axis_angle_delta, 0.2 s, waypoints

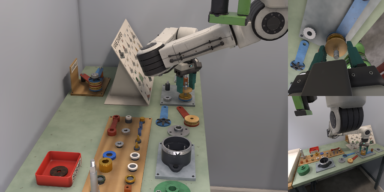R 638 -251 927, 0 0 -100, -56 -83 0, 54. Base. Camera 261 1188 1603, 33 -84 -44, -93 -37 0

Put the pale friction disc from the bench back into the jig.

position: 0.0 0.0 -1.5; rotation: -0.62 -0.78 -0.13 0.1; gripper: 4.5
base: 0.0 0.0 0.0
